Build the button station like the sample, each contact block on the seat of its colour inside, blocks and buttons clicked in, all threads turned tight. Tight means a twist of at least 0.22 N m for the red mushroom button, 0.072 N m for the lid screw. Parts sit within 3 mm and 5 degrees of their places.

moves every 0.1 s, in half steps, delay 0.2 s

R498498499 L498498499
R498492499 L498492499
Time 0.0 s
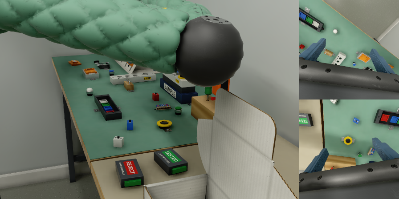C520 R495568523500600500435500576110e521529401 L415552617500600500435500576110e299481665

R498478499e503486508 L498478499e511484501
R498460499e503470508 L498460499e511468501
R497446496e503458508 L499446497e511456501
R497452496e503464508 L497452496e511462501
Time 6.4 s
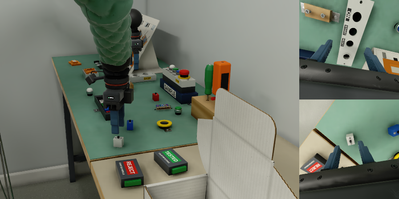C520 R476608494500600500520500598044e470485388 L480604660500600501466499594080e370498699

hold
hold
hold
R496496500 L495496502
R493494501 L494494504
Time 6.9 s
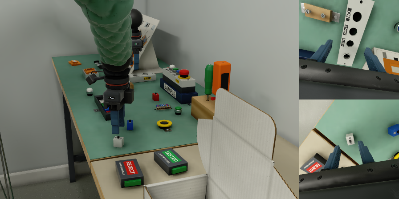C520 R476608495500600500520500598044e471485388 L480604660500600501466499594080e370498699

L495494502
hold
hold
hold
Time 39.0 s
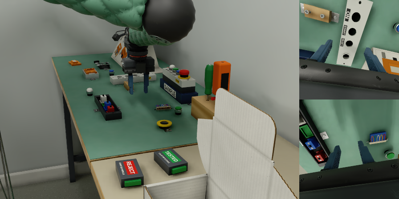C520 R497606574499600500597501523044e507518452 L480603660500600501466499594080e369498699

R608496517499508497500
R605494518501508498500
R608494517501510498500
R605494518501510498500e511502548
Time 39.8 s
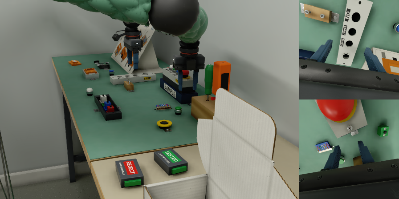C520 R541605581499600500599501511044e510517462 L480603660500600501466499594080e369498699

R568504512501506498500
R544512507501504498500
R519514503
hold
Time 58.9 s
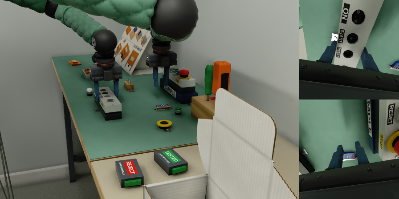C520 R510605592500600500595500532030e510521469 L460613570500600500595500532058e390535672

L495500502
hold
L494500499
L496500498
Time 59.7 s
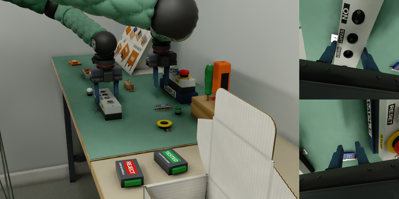C520 R510605592500600500595500532030e510521469 L460614570500600500595500532058e390535673

L498496499
hold
hold
hold
L496498500500500500512
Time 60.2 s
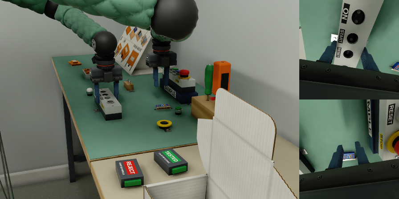C520 R510605592500600500595500532030e510521469 L460614570500600500595500532058e390535672

hold
hold
hold
L497496501
L497482501
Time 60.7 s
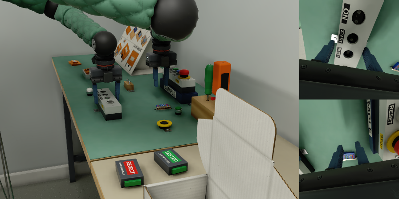C520 R510605592500600500595500532030e510521469 L459614570500600500595500532070e390536673

L497462501
L496452503
L496450507501500498460
L490464524
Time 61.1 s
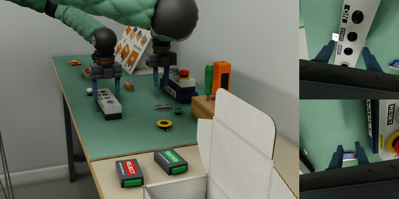C520 R510605592500600500595500532030e510521469 L459608570500600500595500532070e390533674

L483480545
L476492573
L470496590e440484555
L465496603e430478563
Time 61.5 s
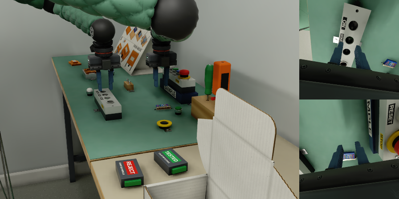C520 R510605592500600500595500532030e510521469 L457603579501600500595499532030e384529680

L464496605e427478559
R487496511 L464496605e424478556
R473494527 L466496606
R456494547 L465496608
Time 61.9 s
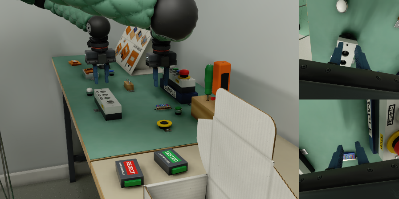C520 R510605593500600500595500532030e510521470 L450603600501600500595499532030e368524694

R442492565 L463498607
R432490575 L463496607
R427490582 L465496608
R424490582 L465496608e425476531
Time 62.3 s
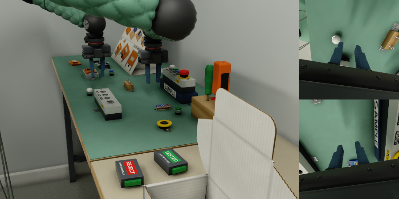C520 R499604605500600500595500532030e511524482 L443603623501600500595499532030e350520704

R424490582 L464496605e430476527
R429492576 L468496598e434480523
R439498566 L470500586e443492515
R454504550 L478506565e461496509
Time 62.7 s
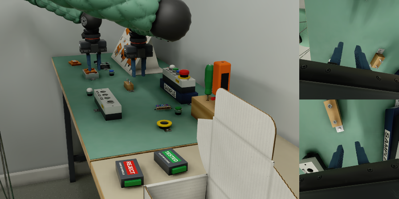C520 R484603622500600500595500532030e509528500 L437603645501600500595499532030e334515711

R471512530 L486514540
R486510513 L494514520
R496504503
L499498497
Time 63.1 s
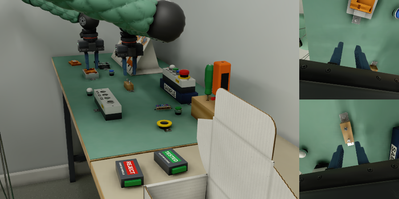C520 R478605630500600500595500532030e507531508 L434605655501600500595499532030e326514712

hold
hold
hold
hold
hold
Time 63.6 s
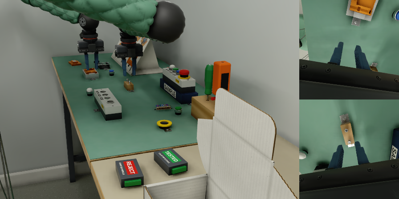C520 R477605630500600500595500532030e507531509 L433605655501600500595499532030e326514712

R500498496 L500498496
L501498494
R500498496
hold
hold
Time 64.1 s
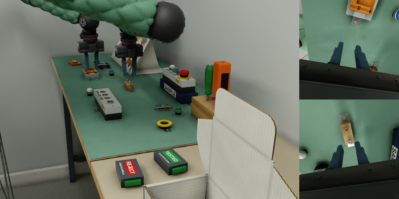C520 R478605630500600500595500532030e507531508 L434606655501600500595499532030e327514712

R498512499
R499528497
R499536497
R499528497
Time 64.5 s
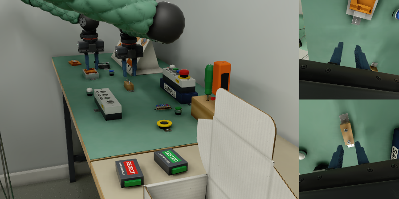C520 R478610630500600500595500532030e507533509 L434606655501600500595499532030e327514712

R499516497
R499504497
hold
R499496497500500500470
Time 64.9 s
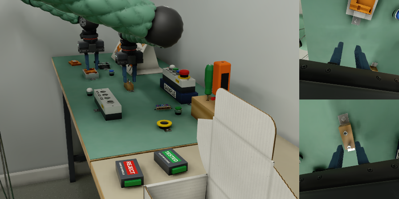C520 R478613630500600500595500532030e506535509 L434606655501600500595499532030e327514712

hold
hold
hold
hold
hold
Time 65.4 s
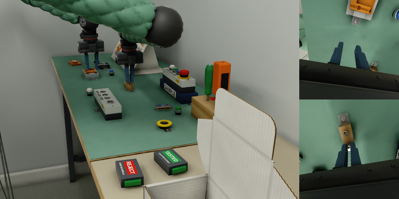C520 R478613630500600500595500532008e506534509 L434606655501600500595499532030e327514712

R498494499
R498474499e502490510
R499452497e507478508
R500436491
R495436479
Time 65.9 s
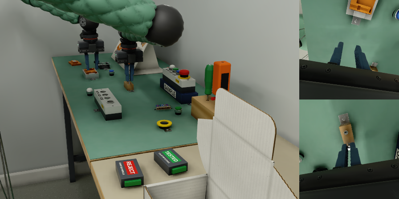C520 R478608630500600500595500532008e507532508 L434606655501600500595499532030e327514712

R493448456
R491470430
R488488406
R487492390
